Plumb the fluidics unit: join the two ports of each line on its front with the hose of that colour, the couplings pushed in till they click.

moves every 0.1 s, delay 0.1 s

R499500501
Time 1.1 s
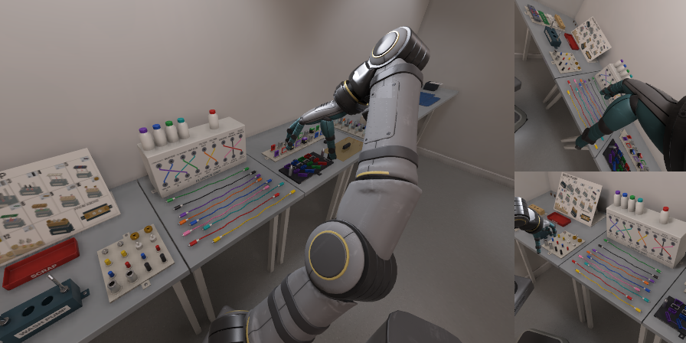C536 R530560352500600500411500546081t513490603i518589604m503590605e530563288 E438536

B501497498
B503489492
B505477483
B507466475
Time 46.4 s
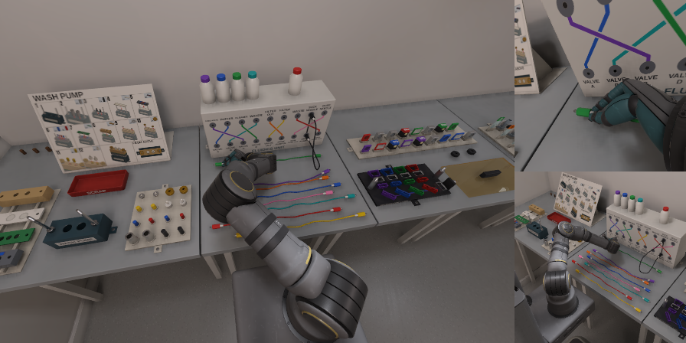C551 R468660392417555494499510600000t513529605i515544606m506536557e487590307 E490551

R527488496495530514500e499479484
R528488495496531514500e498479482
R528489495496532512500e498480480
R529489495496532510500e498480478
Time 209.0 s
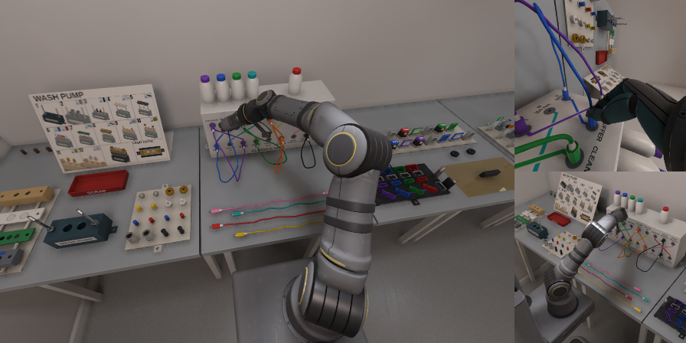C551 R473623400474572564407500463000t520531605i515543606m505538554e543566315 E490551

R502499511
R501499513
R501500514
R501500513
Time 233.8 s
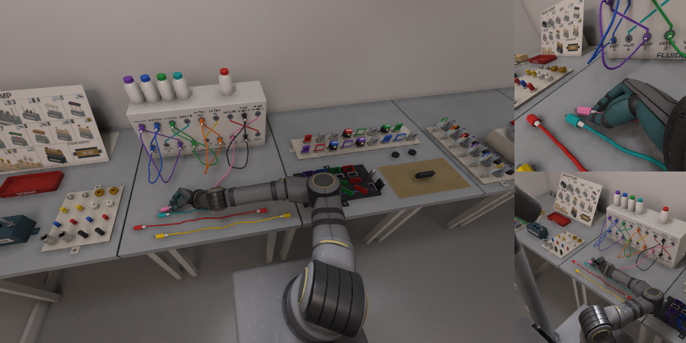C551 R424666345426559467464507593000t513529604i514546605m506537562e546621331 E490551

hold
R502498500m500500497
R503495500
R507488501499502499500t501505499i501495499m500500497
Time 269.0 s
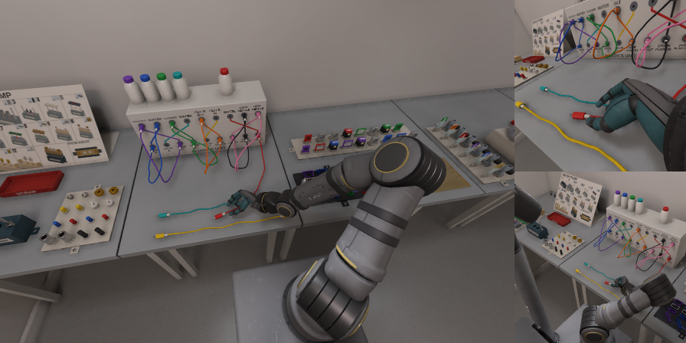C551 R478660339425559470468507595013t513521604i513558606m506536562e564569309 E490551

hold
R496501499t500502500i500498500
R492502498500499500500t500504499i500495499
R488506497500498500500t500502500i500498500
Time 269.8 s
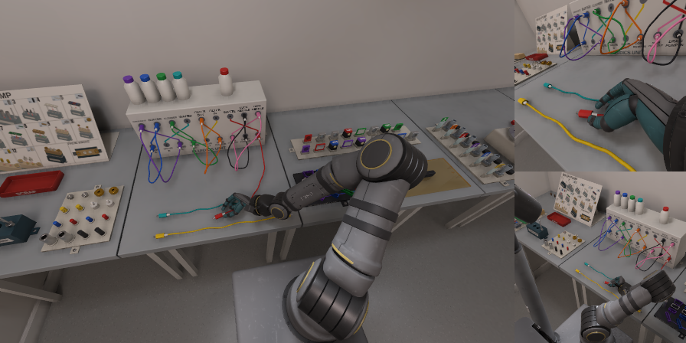C551 R472664338426559468465507594009t513524604i513554605m506536562e560571313 E490551

R498507500t500499501
hold
hold
hold
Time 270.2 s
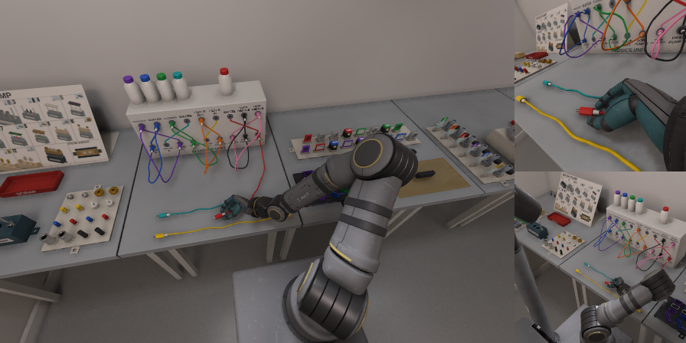C551 R471666338426559469465506594010t512523605i513554605m506536562e559573316 E490551

Rt500503500i499500501
Rt500506500i499498501
Ri499497501
Rt500506500i500495500
Rt500505500i500493500
Rt500505500i501493500
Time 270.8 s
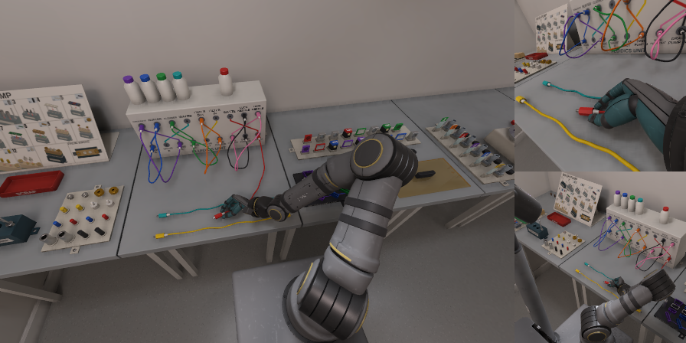C551 R471666338426559469466506594004t513528605i513552606m506536562e559573316 E490551

Rt500506500i501493500
Rt500506499i500496499
Rt500504498i500493497
Rt500510497i501487496m500500498
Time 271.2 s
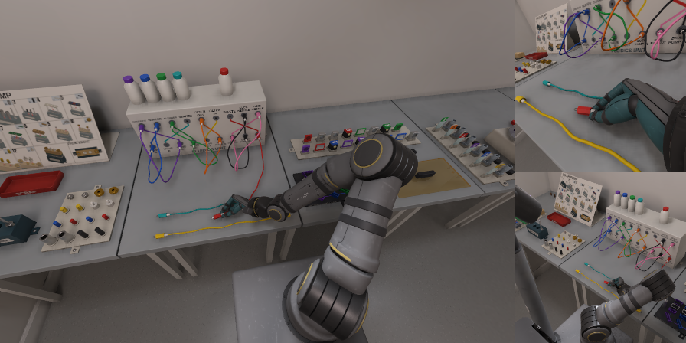C551 R471666338426559469466506594000t513532605i514548607m506536562e559573316 E490551

Ri502488496m500500497
R501501499
Rm500500497
hold
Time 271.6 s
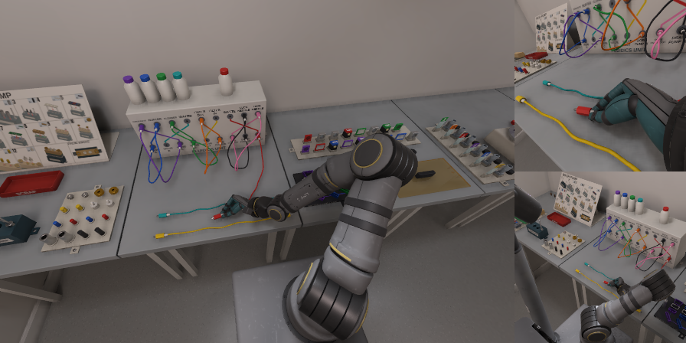C551 R471666338426559468466507594000t513531605i514546606m506536560e559573316 E490551

hold
R501498500m500500497
R501495501
R502488503499501499500e503490490
R503481507498504497500t501509497i501491497m500501499e499481484
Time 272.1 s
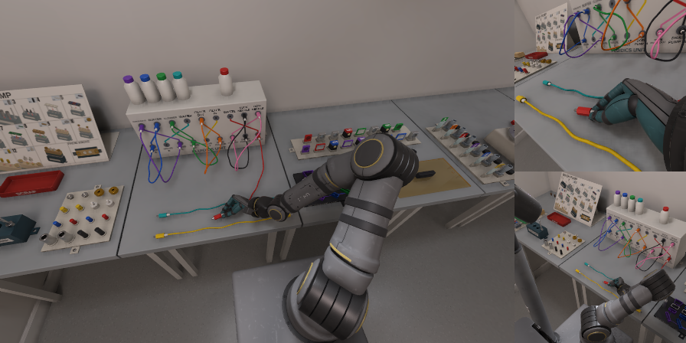C551 R472665338426559468466507594000t512531605i514546606m506536556e559573315 E490551

R504472513496509493500t501508498i501492498m500501500e490467473
R504466519494514490500m500500501e479457464
R503461525491520487500e471454456
R503459530489523486500m500500502e468459454
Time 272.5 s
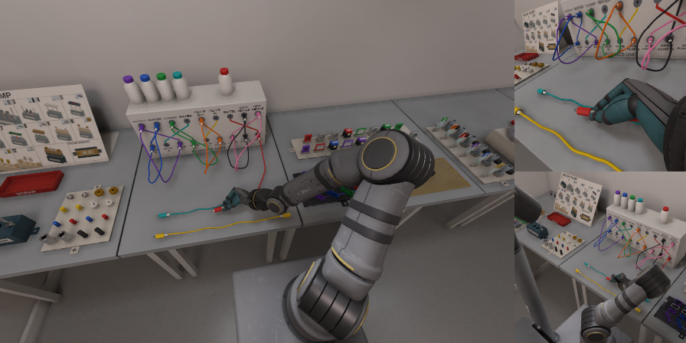C551 R473657342427563472474513596000t512531606i514545606m506537555e556563307 E490551

R502456533487526486500
R503455536487528487500
R503453538487529489500t501510497i501492497e489489481
R504452540487530492500t501511497i502491497m500500499
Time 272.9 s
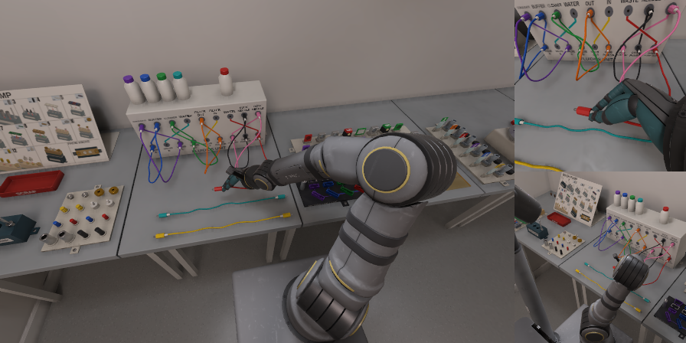C551 R474643353432572483506528596000t512530606i514545606m506537557e547552293 E490551

R505454542489531495500t501512497i502490497
R505457544491532497500t501513496m500500498
R504461546495532499500
R504464547498533500500i501491497m500500498
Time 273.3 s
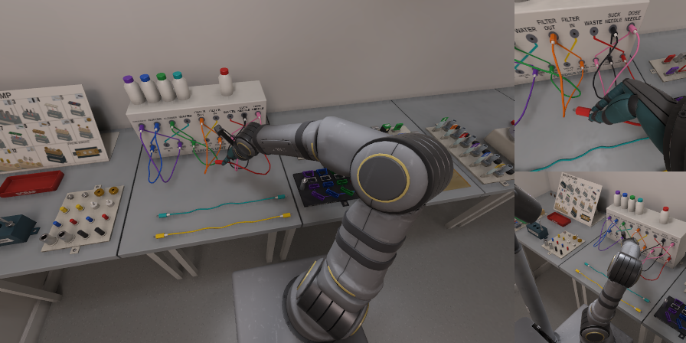C551 R475627368435576497542539582000t512530606i515544606m506537556e543550292 E490551

R505468547502533501500
R504472546505533501500
R503479542508533500500
R501487537511533499500
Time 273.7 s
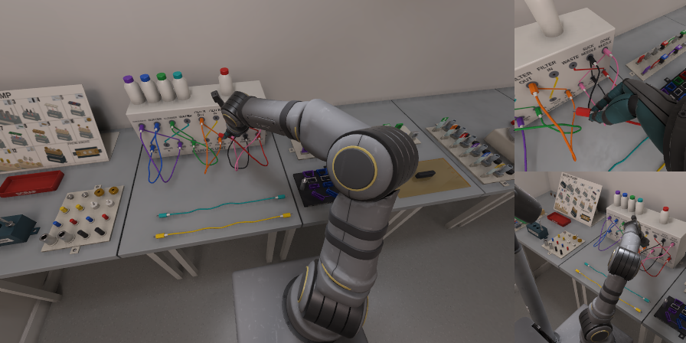C551 R476615384438575522570540560000t512530606i515544606m506537554e537553298 E490551

R499499529513532497500
R497510523514532496500
R496520518515531494500
R495525515515529493500
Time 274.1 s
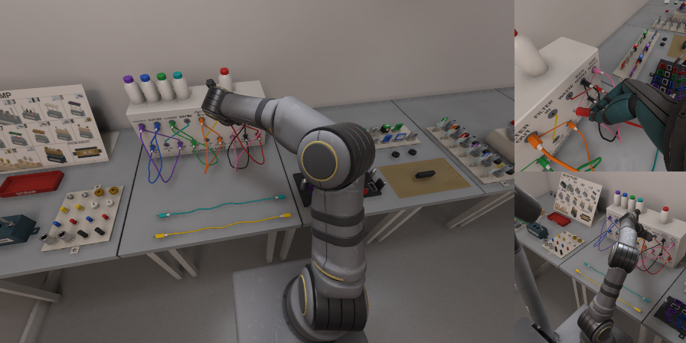C551 R477613397454571553589532533000t512530606i515544606m506537554e528557305 E490551

R495525513513526492500
R495522512511522493500
R496516511508516495500t502512497i501492497
R498510509505510497500t501510497i500493498m500500501
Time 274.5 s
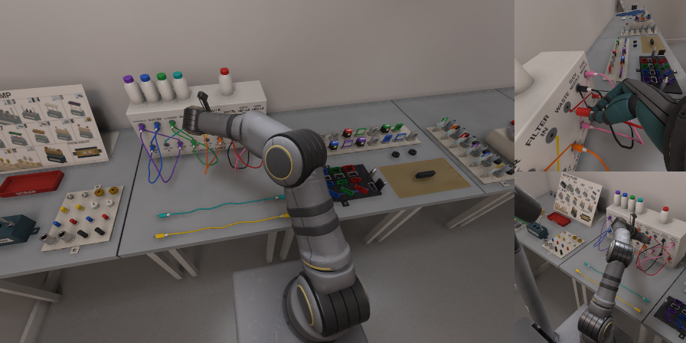C551 R476621402481564574598521507000t511530606i515544606m506537554e515568313 E490551

R499505506503505498500m500500502
R500502504
Rt502511497m500500502
hold
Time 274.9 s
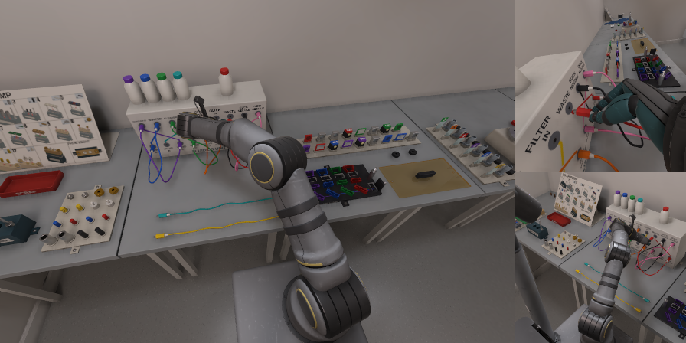C551 R475624405490561579599517499000t511529606i514544606m506537556e510574316 E490551

hold
hold
R503499502
R505498503
R505498504
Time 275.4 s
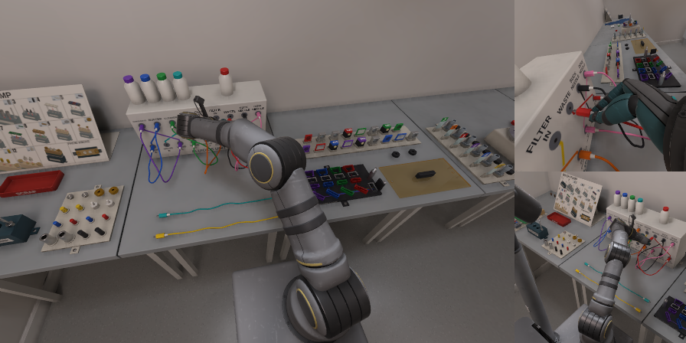C551 R475624405490561579599517499000t511529606i514544606m506537557e510574316 E490551

R503499505
R501500505
R500500505
R499499505
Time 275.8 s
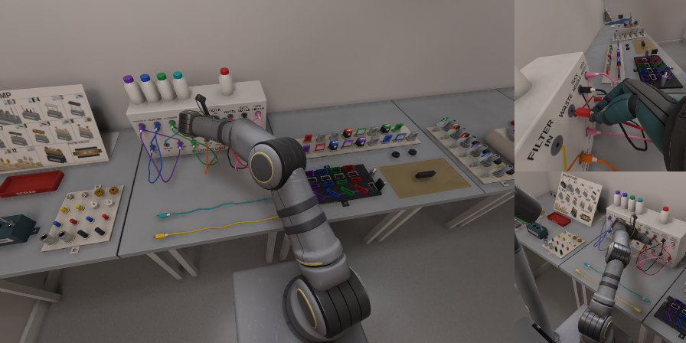C551 R476624407490561579599517499000t511529606i514544606m506537557e510575317 E490551

R500499505
hold
hold
hold
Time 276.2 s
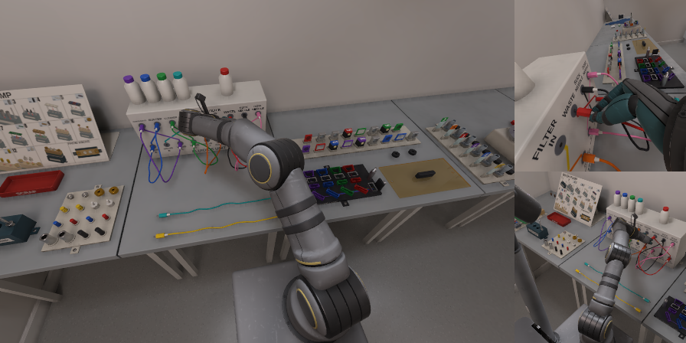C551 R476624408490561579599517499000t510530606i514544606m506537557e509576317 E490551

R502499505t503512497i501492497
R503498508m500500499
R503499510t503513497i501491497
R502499510m500500498
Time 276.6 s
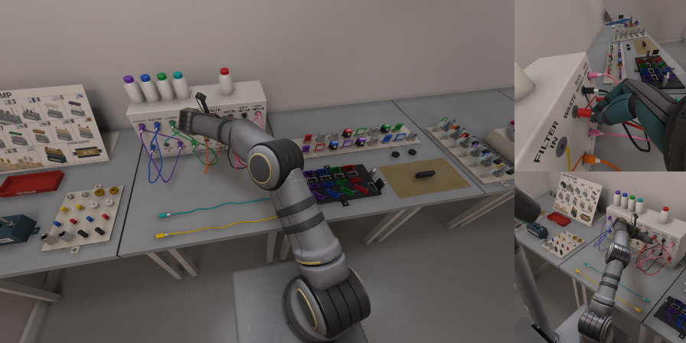C551 R476623409490561579599517499000t509530606i514543605m506537556e509576318 E490551

R500500510i502491497
R499501509t506512497
R499501509m500500499
hold
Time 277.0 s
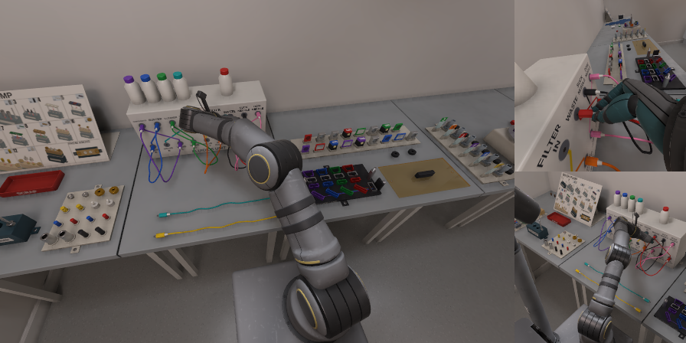C551 R476623411491561579599517499000t507533605i515545606m506537555e509578319 E490551

hold
hold
R497502509
R496502510
R495502512
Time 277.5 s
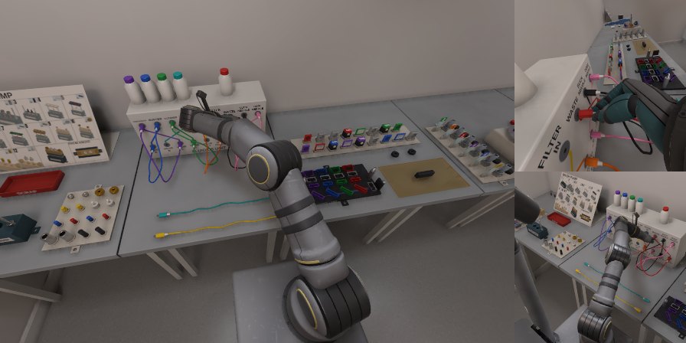C551 R476623411491561579599517498000t507533605i515545606m506537554e508578319 E490551

R495502515
R496503516
R497503514
R499503512
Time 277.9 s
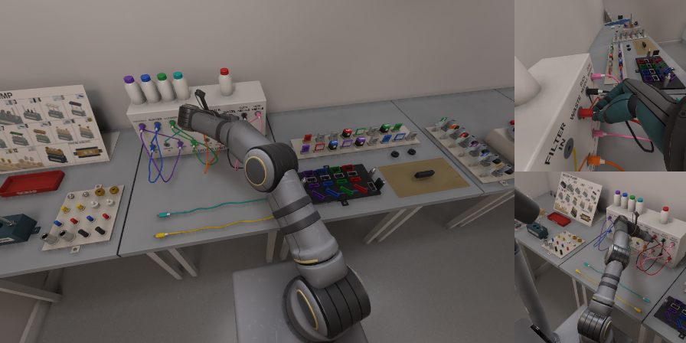C550 R475622412491561579599517498000t508534605i514546606m506537554e507580320 E490551

R500502504500500500500
hold
R500502504
hold
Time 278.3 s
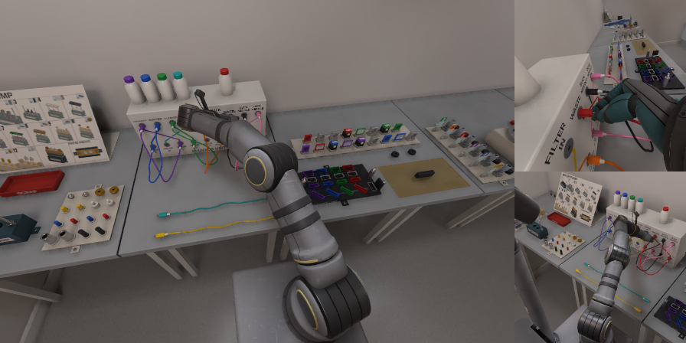C551 R475623412492561579599517497000t509534605i515545606m506537554e507580319 E490551

hold
R500499503
R500496501t504504498i500495498m500500502
R501492496t504495499i499505499m500500505
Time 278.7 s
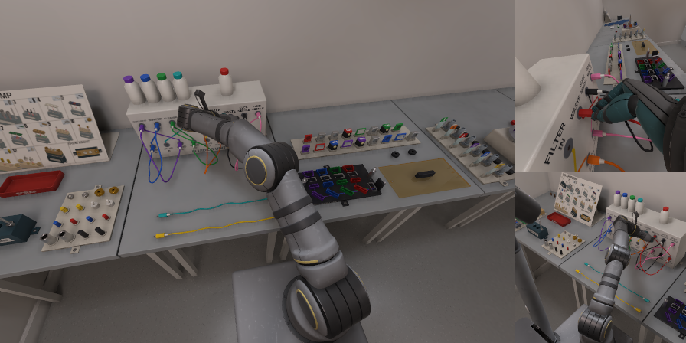C551 R475622411492561579599517498000t509534605i515544606m506537554e507580319 E490551

R502489489t502488500i498513500m500499507
R504487480t502488500i498514500m500500506
R505488475
R505492476
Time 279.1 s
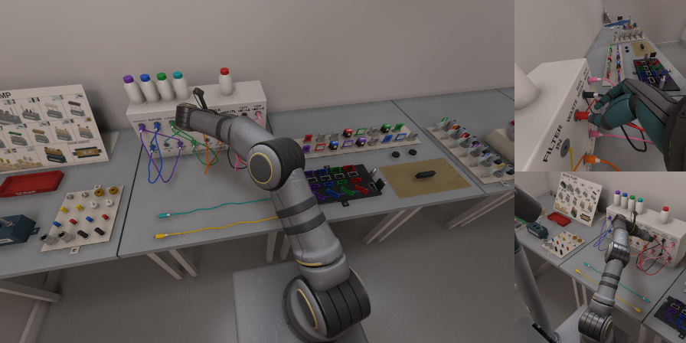C551 R476619406491561579599517498007t513525604i513553605m506536561e510575316 E490551

R504496480
R504498487
hold
hold
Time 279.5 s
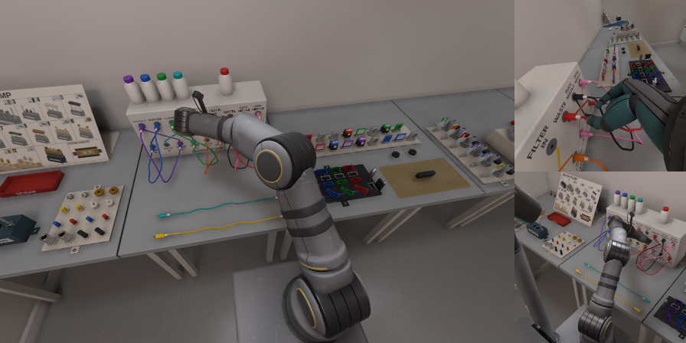C551 R477617400491561579599517498011t513523604i513556605m506537562e513568312 E490551

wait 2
B500502500
B500509500
B500520500
R498500500 B501532500
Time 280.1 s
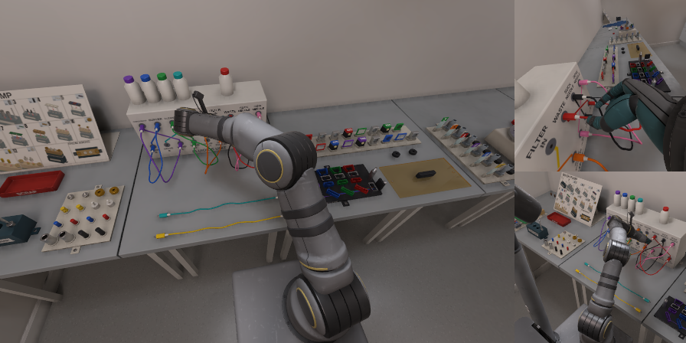C551 R477617400491561579599517498011t513523604i513556605m506537562e512568312 E490551

B501542500
B501550501
B501557501
B502562500
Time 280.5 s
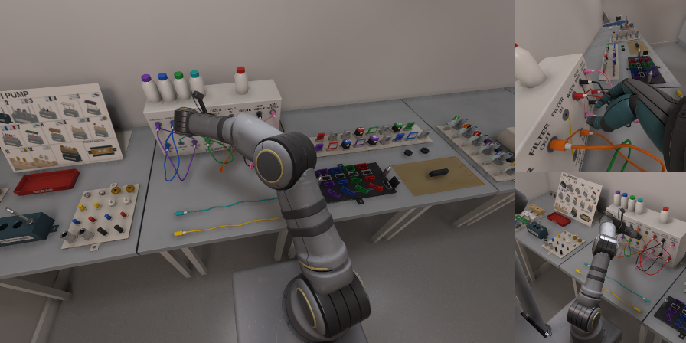C551 R477617400491561579599517498011t513523604i513556605m506537562e512568312 E490551

B502567500
B502570500
B502571501
B502569501
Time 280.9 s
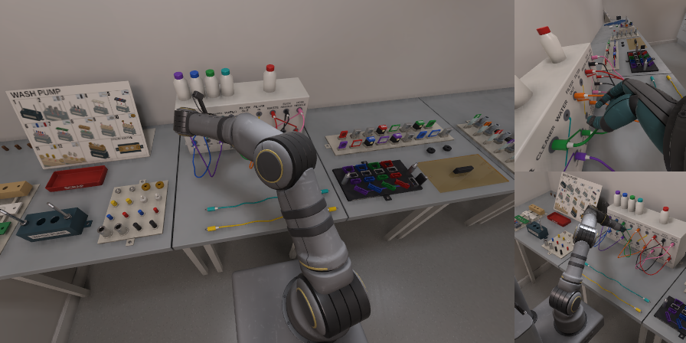C551 R477617400491561579599517498011t513523604i513556605m506537562e513568312 E490551

B501566500
B501562500
B501556500
B501549500
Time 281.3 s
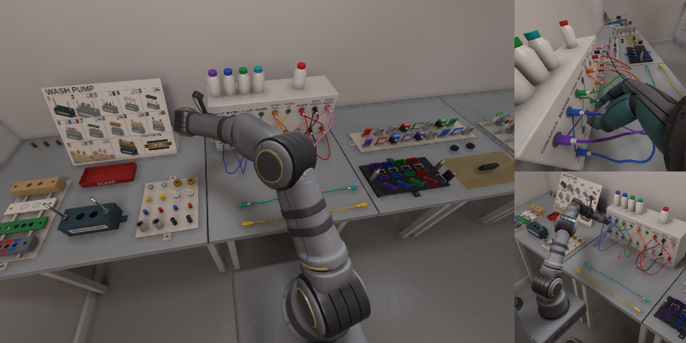C551 R477617400491561579599517498011t513523604i513556605m506537562e513568312 E490551

B501540500
B501530501
B501519501
B500509500
